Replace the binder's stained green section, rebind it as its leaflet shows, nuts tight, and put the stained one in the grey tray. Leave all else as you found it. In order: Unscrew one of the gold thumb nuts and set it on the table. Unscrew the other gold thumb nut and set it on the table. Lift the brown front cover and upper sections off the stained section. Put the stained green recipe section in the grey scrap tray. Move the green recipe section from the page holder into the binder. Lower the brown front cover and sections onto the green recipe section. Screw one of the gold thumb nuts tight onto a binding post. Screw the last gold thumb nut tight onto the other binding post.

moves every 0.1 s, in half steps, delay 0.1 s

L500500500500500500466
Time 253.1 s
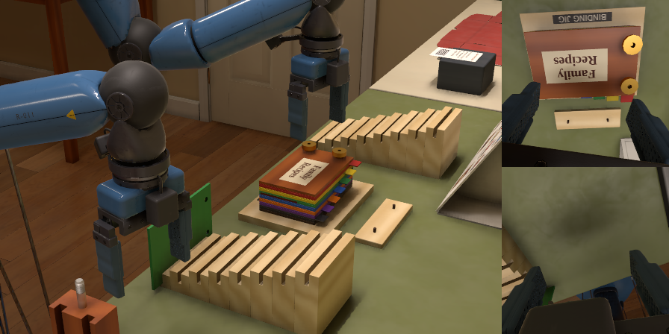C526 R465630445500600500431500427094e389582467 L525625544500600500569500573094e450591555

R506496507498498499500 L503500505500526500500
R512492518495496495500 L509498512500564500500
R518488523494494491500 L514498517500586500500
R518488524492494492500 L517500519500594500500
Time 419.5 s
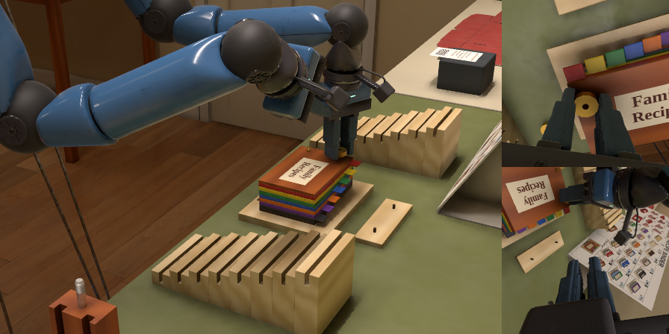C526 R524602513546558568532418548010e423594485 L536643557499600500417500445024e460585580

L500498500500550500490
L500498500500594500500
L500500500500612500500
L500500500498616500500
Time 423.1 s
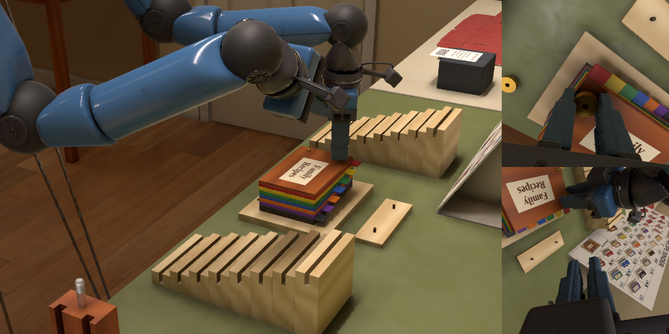C526 R524602513546558568532418548010e423594485 L536643556500600500492500400024e460585580

hold
hold
L500498500
hold
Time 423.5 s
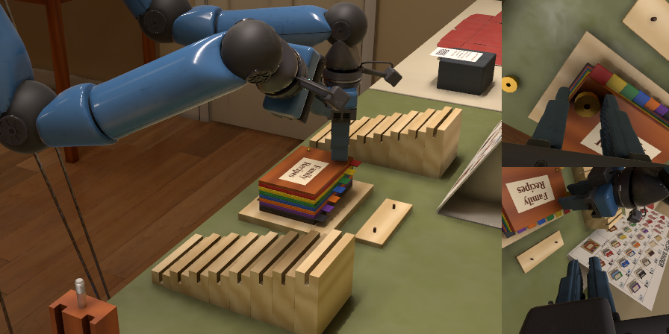C526 R524602514546558568532418548010e423594485 L536643557500600499492499400035e460585580

L500500498500474500500
L500500498500428500500
L498500500500398500500
L498500500500388500500
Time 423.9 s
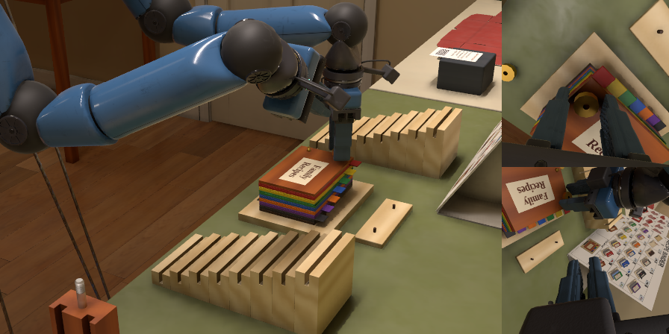C526 R524602513546558568532418548010e423594485 L536643557500600499517499402035e460585580

L500500500500386500500
L500498500500388500500
L500498500500388502500
L500500500500386502500
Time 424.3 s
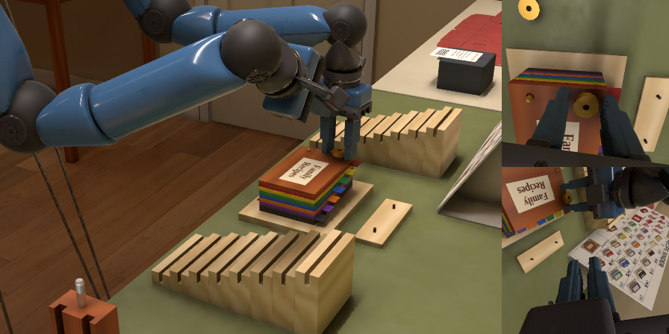C526 R524602513546558568532418548010e423594485 L536643557500600500586499449035e459585580

L500500500500386500500
L500500500500386500500
L500498500500388500500
L500498500500388500500
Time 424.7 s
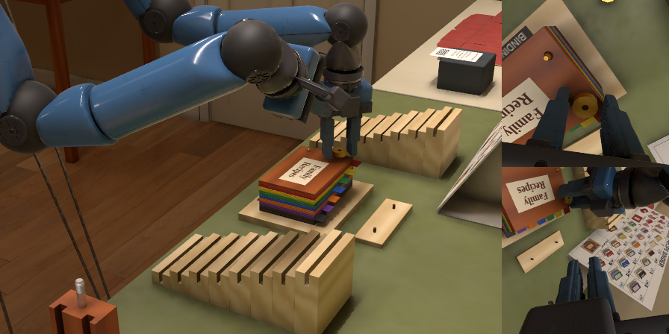C526 R524602513546558568532418548010e423594485 L536643557500600500594500533035e460585580

L498500500500386500500
L498500500500386500500
L500500500500388500500
L500500500500388500500
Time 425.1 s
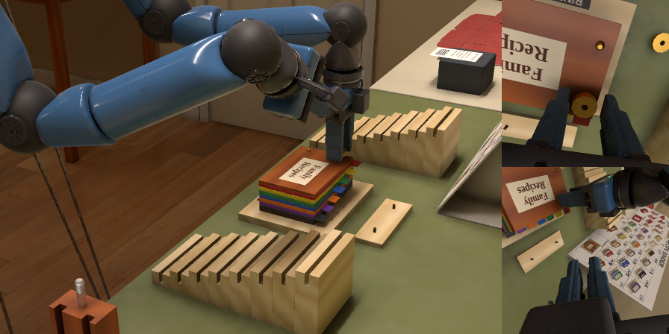C526 R524602513546558568532418548010e423594485 L536643557500600500536500593035e460585580

L500498500500386500500
L500498500500386500500
L500498500500414500482
L498500500500460500500
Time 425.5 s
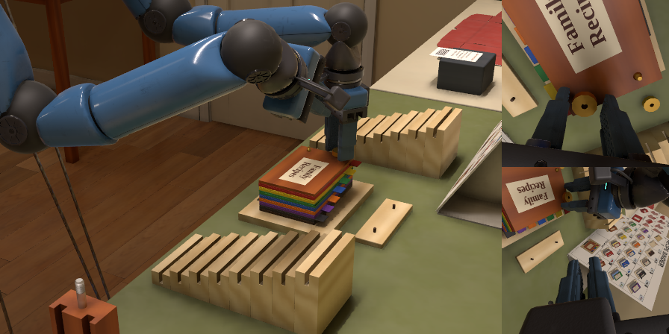C526 R524602513546558568532418548010e423594485 L536643557500600500452500588035e460585580

hold
hold
L500500500500500500500
hold
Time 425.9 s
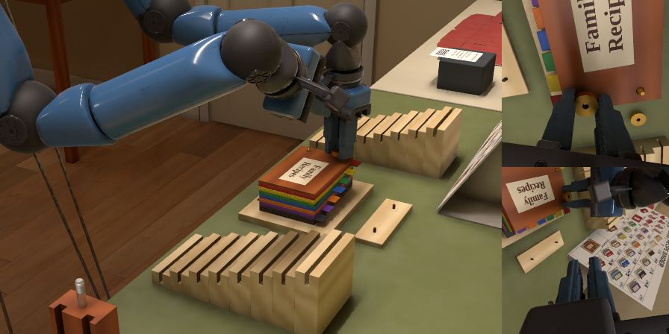C526 R524602513546558568532418548010e423594485 L536643557500600500437500578024e460585580

L500500500500526500500
L500500500500572500490
L500500500500604500500
L500500500500612500500
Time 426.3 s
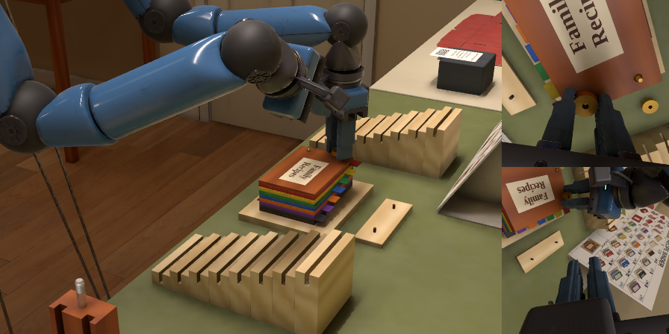C526 R524602513546558568532418548010e423594485 L536643557500600500469500595024e460585580

L500500500500612500500
L498500500500614500500
L498500500500614500500
L498500500500612502500
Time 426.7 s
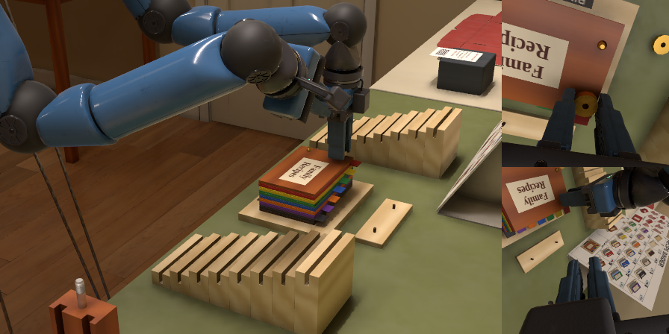C526 R524602513546558568532418548010e423594485 L536643557501600500552500585024e459585580

L498500500500614502500
L498500500500614502500
L498500500500614500500
L498500500500614500500
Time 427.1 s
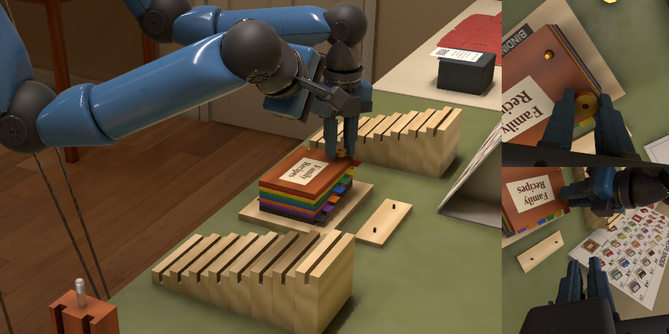C526 R524602513546558568532418548010e423594485 L536643557501600500600499504024e459585580

L498500500500612502500
L498500500502612501500
L498500500502614501500
L499500502500614502500
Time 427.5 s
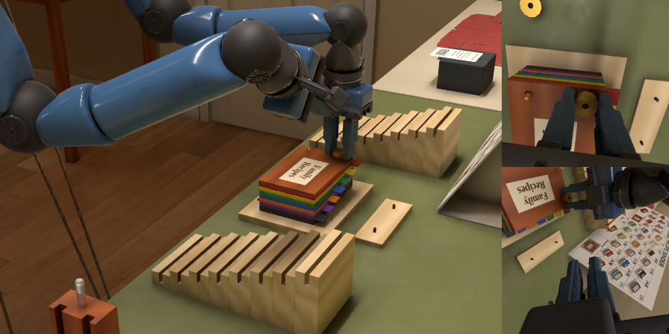C526 R524602513546558568532418548010e423594485 L536643556501600500576499435024e460585580

L499500502500614502500
L498500500500616500500
L498500500500588500500
L498498500500542500500
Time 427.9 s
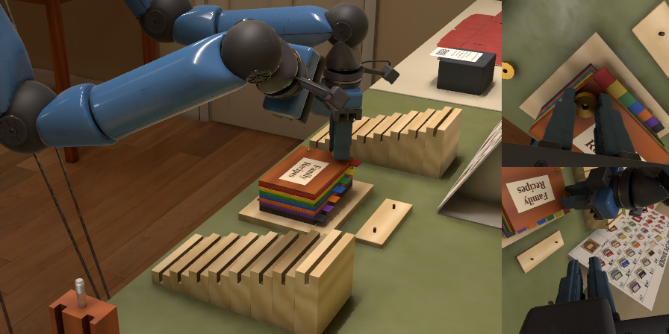C526 R524602513546558568532418548010e423594485 L536643557499600500503500400024e460585580

L500498500500514500500
hold
hold
L500498500500504498517
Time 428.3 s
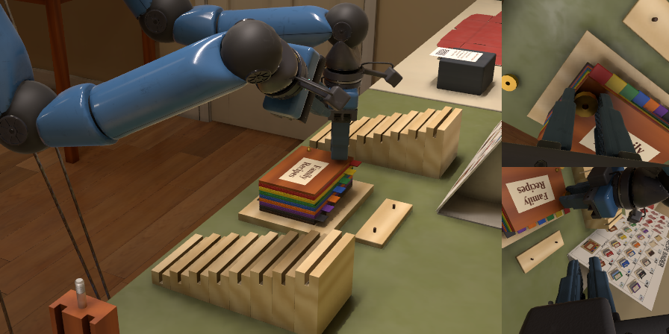C526 R524602513546558568532418548010e423594485 L536643557499600500493500400024e460585580

hold
hold
hold
hold
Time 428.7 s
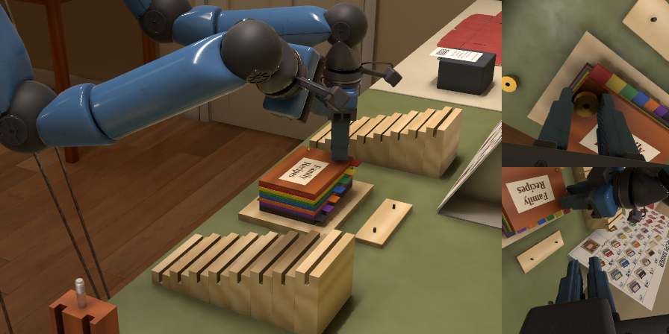C526 R524602513546558568532418548010e423594485 L536643557500600499492499400041e460585580

hold
L499490504500480500500
L498470509500446500500
L496466517500420502500
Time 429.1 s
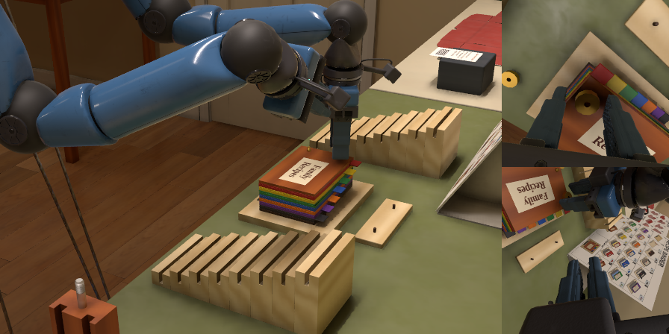C526 R524602513546558568532418548010e423594485 L536641557500600499504499400041e460585580

L495478530500402502500
L493492539500396500500
L490498544500394500500
L490498545500394500500
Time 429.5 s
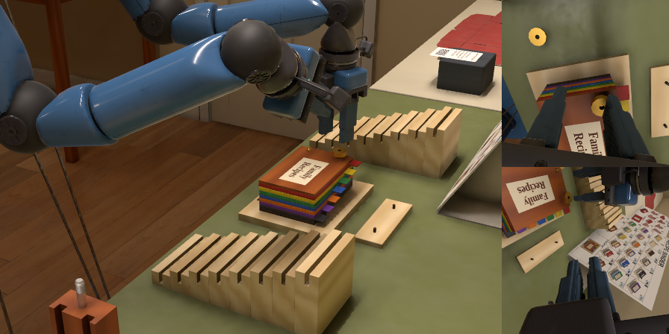C526 R524602513546558568532418548010e423594485 L535637564500600499571499429041e458586583

L492496543500394500500
L491498541500392502500
L491498541500392502500
L493502539500394500500
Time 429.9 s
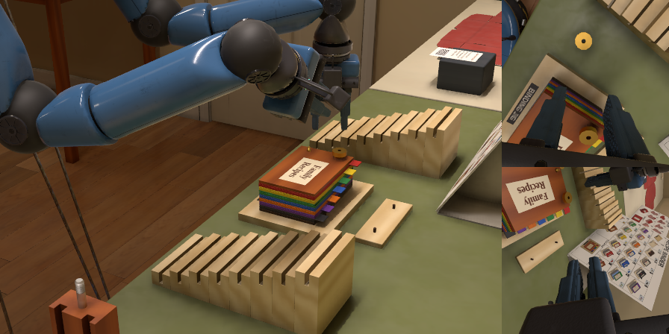C526 R524602513546558568532418548010e423594485 L533636574500600499600500504041e455589587

L494508536502394500500
L495516530500394502500
L495526524500392500500
L495542522500408500500
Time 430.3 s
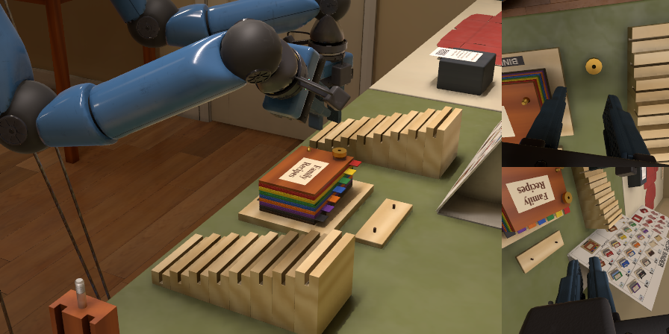C526 R524602513546558568532418548010e423594485 L532639581500600500565500576041e453590590

L495564522500436500500
L496558517500462500500
L498528509
hold
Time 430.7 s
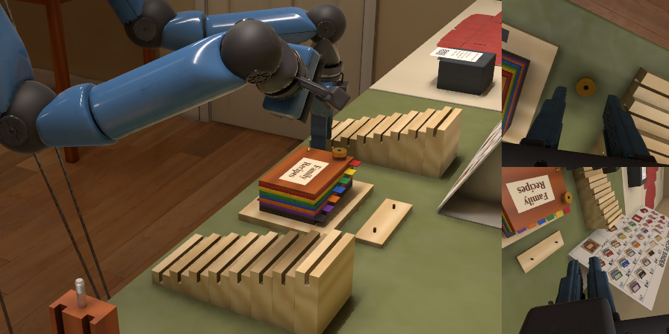C526 R524602513546558568532418548010e423594485 L531650585500600500528500596041e451591592

L498498499500500500500
hold
hold
hold
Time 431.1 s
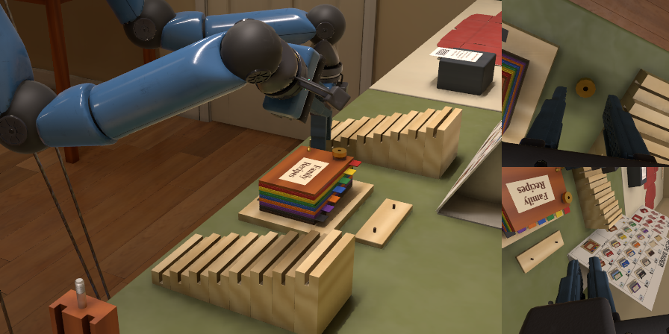C526 R524602513546558568532418548010e423594485 L531650585500600500527500596041e451591592

L500528500500500500494
L500554500
L500554500
L500538500
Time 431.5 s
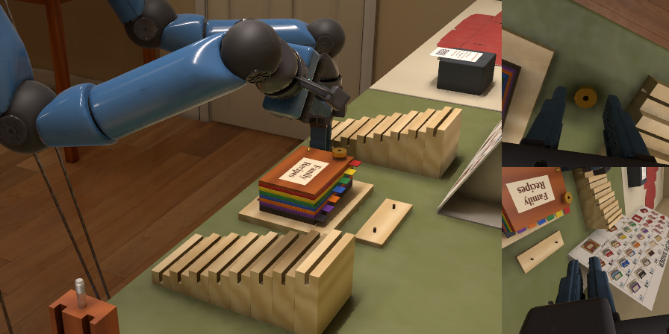C526 R524602513546558568532418548010e423594485 L531658585500600500527500596041e451591592

L500520500
L500506500500500498482
hold
hold
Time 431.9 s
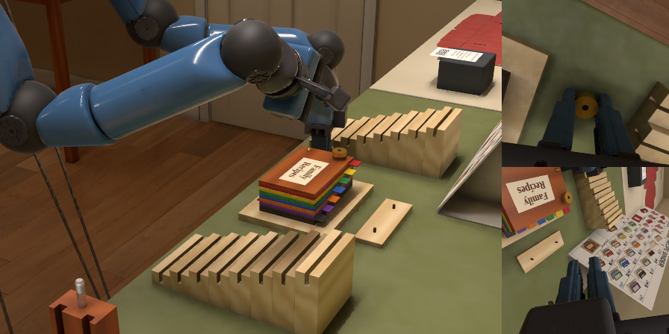C526 R524602513546558568532418548010e423594485 L531662585501600500528500596023e452591592

hold
L500496500500494500492
L500476500500462502500
L500454498500428502500
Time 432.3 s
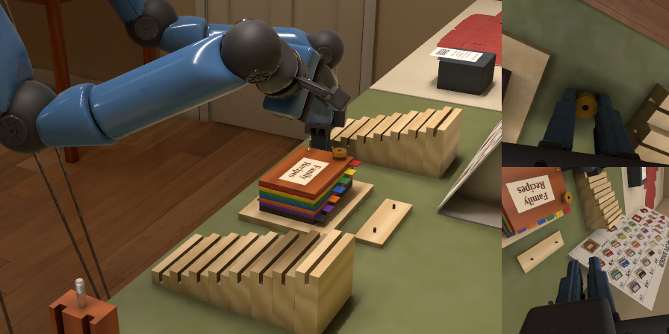C526 R524602513546558568532418548010e423594485 L531661585500600500522500598023e452591592

L497450495500406500500
L496454491500398500500
L496456491500394500500
L496458493500394502500
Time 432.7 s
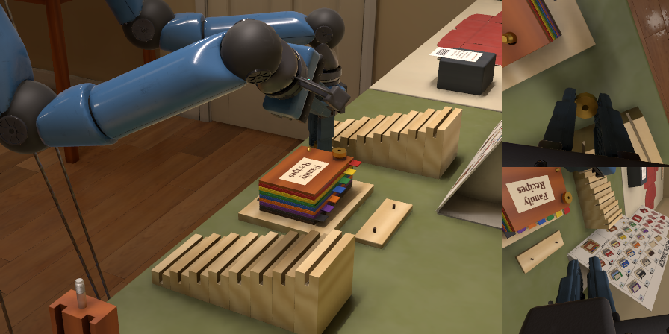C526 R524602513546558568532418548010e423594485 L530650584500600500452500588023e451591591

L496460493500394502500
L498458492500392500500
L495460489500392500500
L494466483500394500500
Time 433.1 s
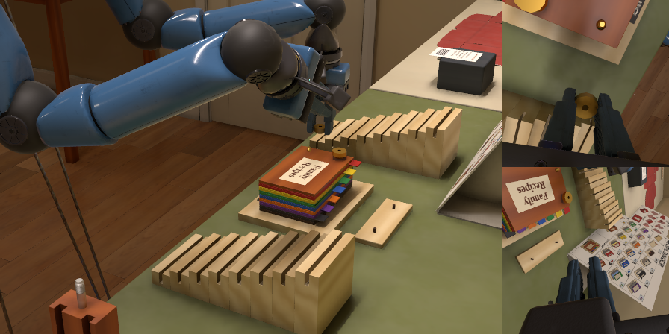C526 R524602513546558568532418548010e423594485 L530641582500600500403500524023e451591591

L493472479500394500500
L490476476500394500500
L489480472500394500500
L487486464498400500500
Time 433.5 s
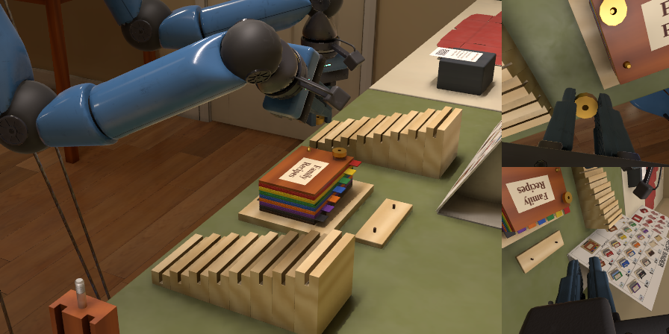C526 R524602513546558568532418548010e423594485 L528635577500600500416500446023e450591589

L480488443500426500500
L473490428500458500500
L480492451500480500500
hold
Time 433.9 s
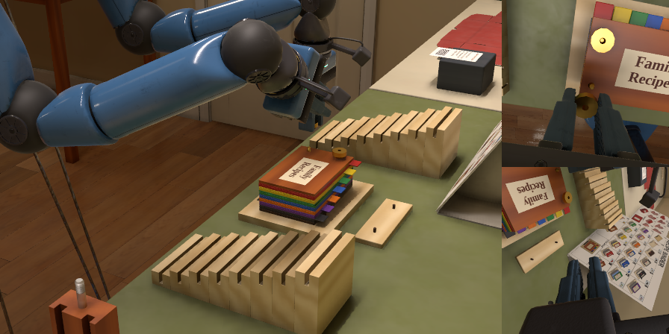C526 R524602513546558568532418548010e423594485 L523633565500600500450500413023e448592585

hold
L502500501
L502502500
L500514500
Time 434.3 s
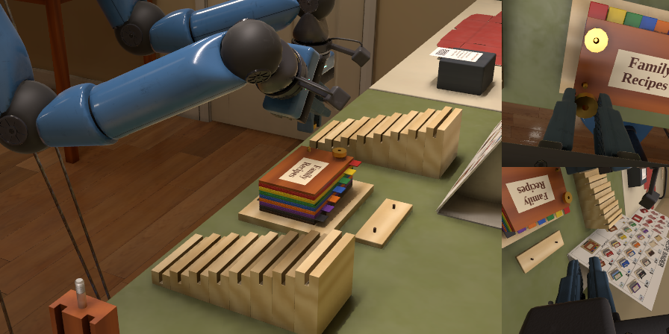C526 R524602514546558568532418548010e423594485 L523633564500600500451500413023e448592585

L500528500
L500534500
L502532501
L500522502
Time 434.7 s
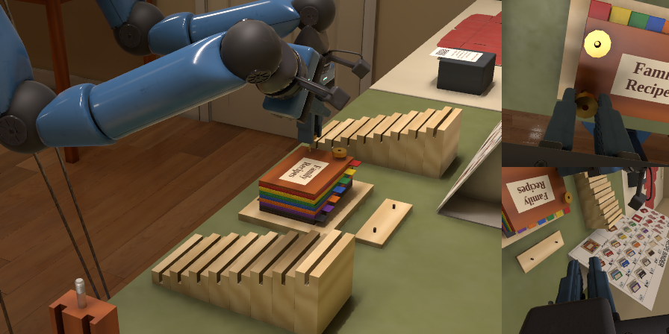C526 R524602513546558568532418548010e423594485 L523639564500600500451500413023e448592585

L500512500
L500508500
L500506500500508500500
L498504500500550500500
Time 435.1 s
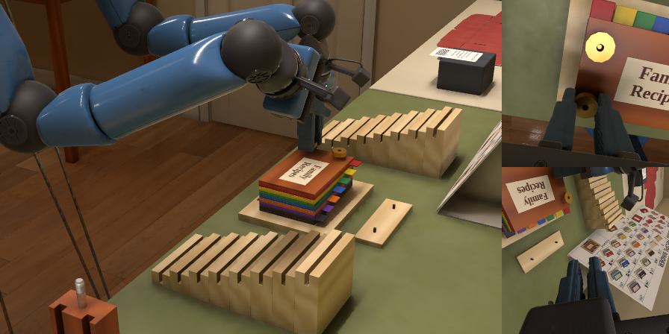C526 R524602513546558568532418548010e423594485 L524642564500600500450499413023e447592585

L500502500500594500500
L500502500500612500500
L500502500500616500500
L498502500500618500500
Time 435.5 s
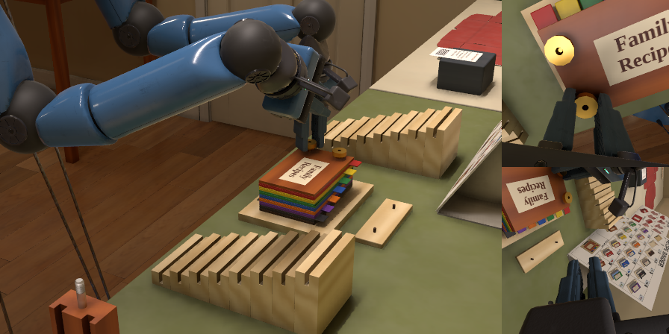C526 R524602513546558568532418548010e423594485 L524642564499600500406499465023e447592585

L498502500500618500500
L498502500500616500500
L498502500500616500500
L499502502502618500500
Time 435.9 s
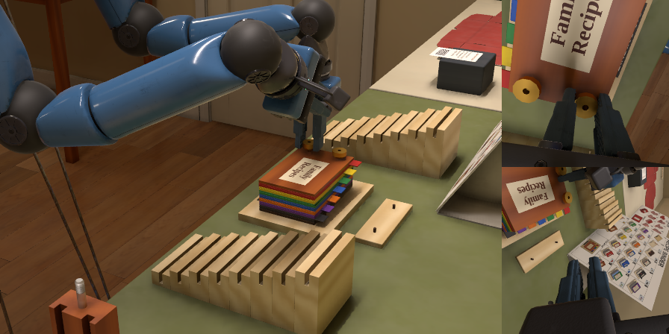C526 R524602513546558568532418548010e423594485 L523642564500600500414500552023e447592585

L499502502502618500500
L499502502500616500500
L499502502500616500500
L500502502502616500500
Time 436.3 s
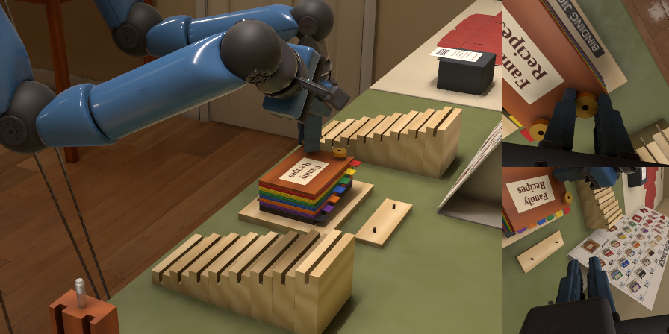C526 R524602513546558568532418548010e423594485 L523642564500600500487500599023e447593585

L500502502502618500500
L500502502502618500500
L501500504502616500500
L501500504502616500500
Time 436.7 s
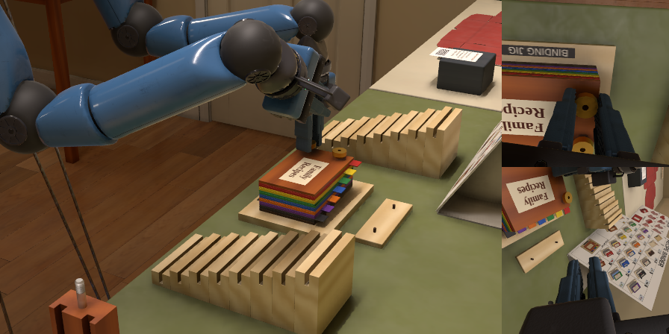C526 R524602513546558568532418548010e423594485 L523642564500600500577500564023e447593585

L500500502502618500500
L500500502502618500500
L502500501500616500500
L502500501500616498500
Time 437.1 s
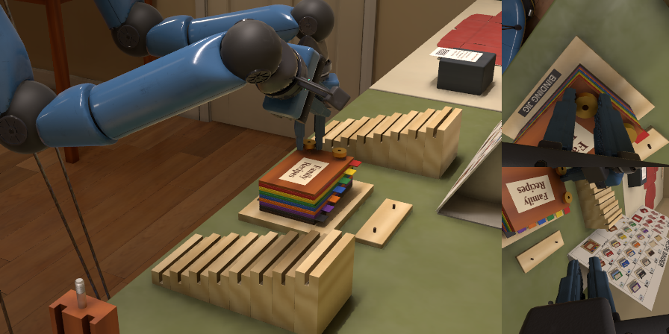C526 R524602513546558568532418548010e423594485 L523642564500600500600500490023e447593585

L500500502500618498500
L502500501501618498500
L502500500501616498500
L502500500502616500500
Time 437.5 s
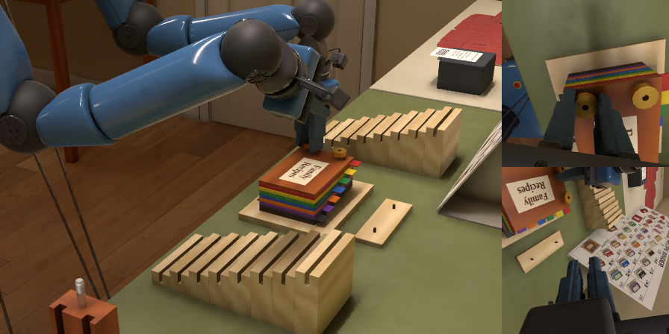C526 R524602513546558568532418548010e423594485 L524642564500600499555499416023e447593585

L500500500500608500500
L500500500500568500500
hold
hold
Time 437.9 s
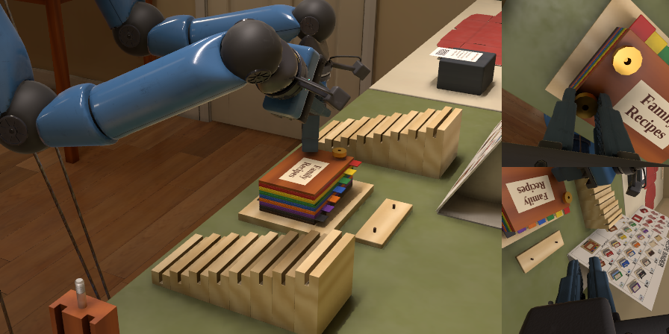C526 R524602513546558568532418548010e423594485 L524642564500600500494500400023e447592585

hold
hold
hold
L500502500
hold
hold
L500502502500500500514
L500502502500500500512
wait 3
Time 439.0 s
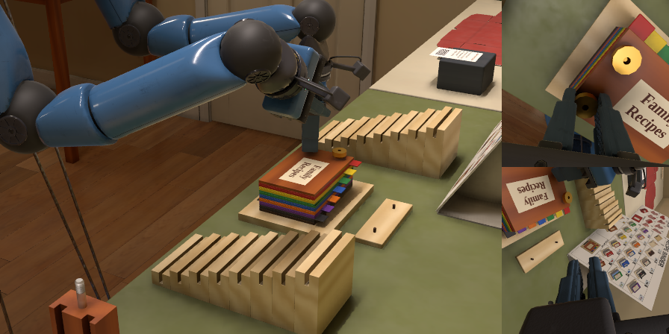C526 R524602513546558568532418548010e423594485 L524642564500600500494500400029e447592585

hold
L498500499500474500500
L498500499500426500500
L500498500500394498500
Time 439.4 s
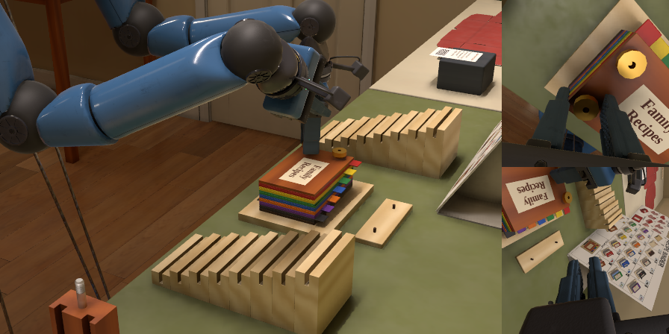C526 R524602513546558568532418548010e423594485 L524643564499600500511500401035e447592585

L500498500500384500500
L500500500500384500500
L500500500500384500500
L500500500500382500500
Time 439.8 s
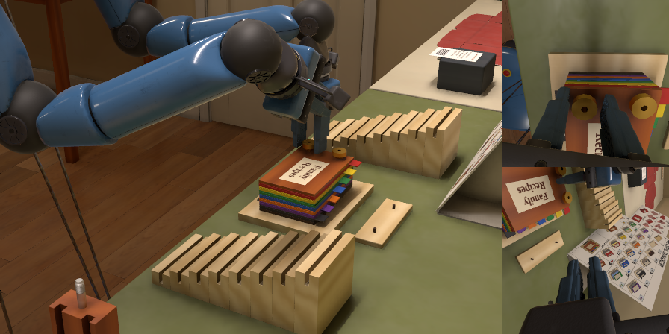C526 R524602513546558568532418548010e423594485 L524643564500600500583499445035e447593585

L500500500500382500500
L498498500500384500500
L498498500500384500500
L500500500500384500500
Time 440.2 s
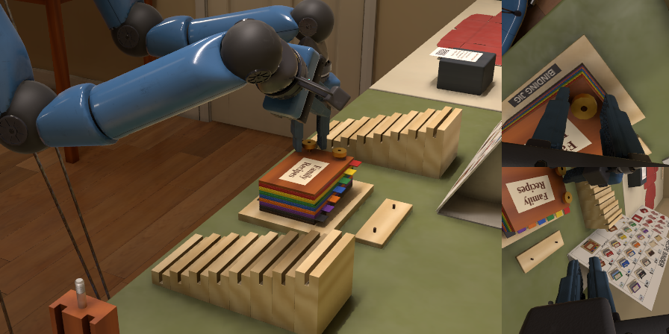C526 R524602513546558568532418548010e423594485 L523643564501600500595499531035e447593585

L500500500500382500500
L500498500500382500500
L500498500500384500500
L500500500500384500500
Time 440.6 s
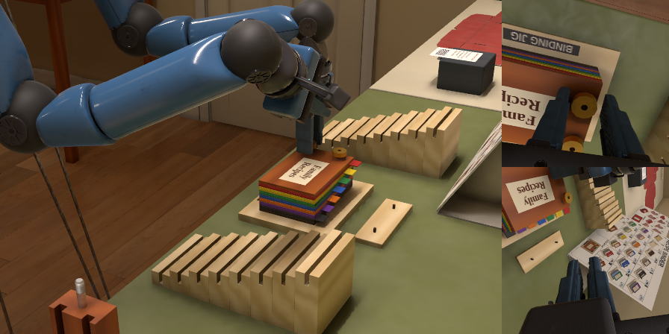C526 R524602513546558568532418548010e423594485 L524643564500600501535499594035e447593585

L498500500500382500500
L498500500500382500500
L500500500500384500500
L500498500500384500500
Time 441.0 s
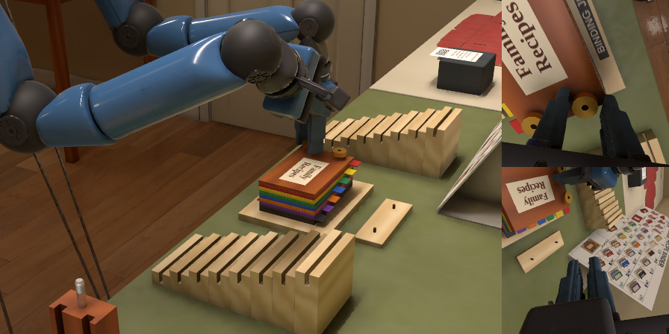C526 R524602513546558568532418548010e423594485 L523643564500600501440499580035e447592585

L500498500500382500500
L500500500500382498500
L498500500500384498500
L498498500500384500500
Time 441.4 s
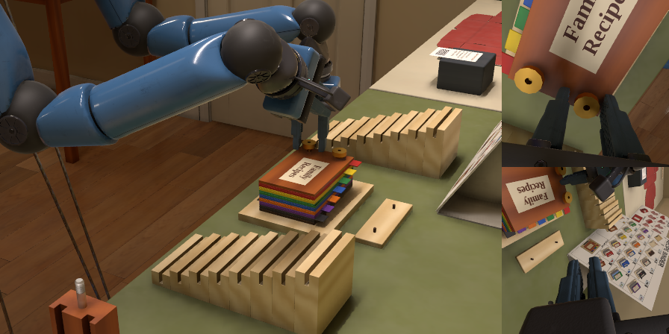C526 R524602513546558568532418548010e423594485 L523643564500600500401500513035e447592585

L500498500500382500500
L500500500500410500482
L500500500500458500500
hold
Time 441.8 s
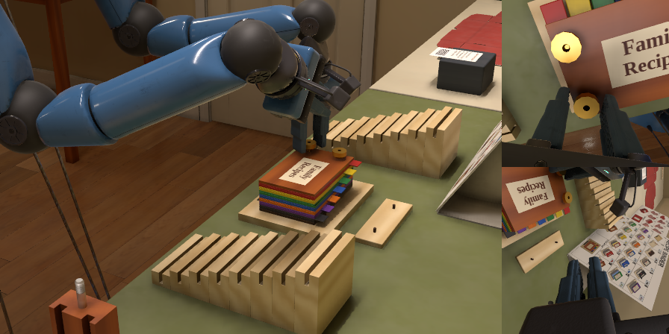C526 R524602513546558568532418548010e423594485 L523643564499600500418500443035e447592585

hold
hold
hold
L498500500500526500500
L498500500500574500490
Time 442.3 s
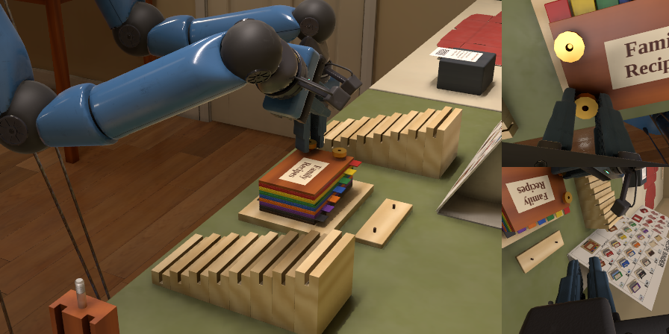C526 R524602513546558568532418548010e423594485 L523643564499600500418500443024e447592585

L500500500500606500500
L500500500500616500500
L500500500500618500500
L498500500500616500500
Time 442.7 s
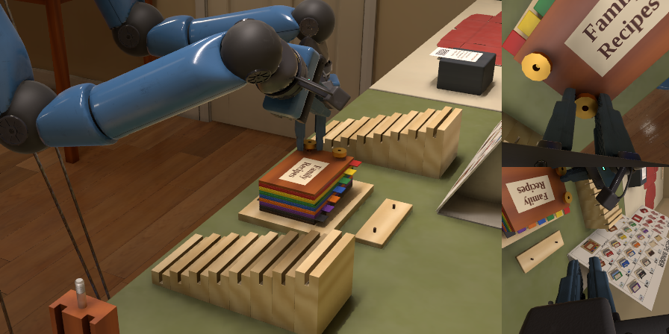C526 R524602513546558568532418548010e423594485 L524643564500600500400500510023e447593585

L498500500500616502500
L498500500500618502500
L498500500500618502500
L499500502500618500500
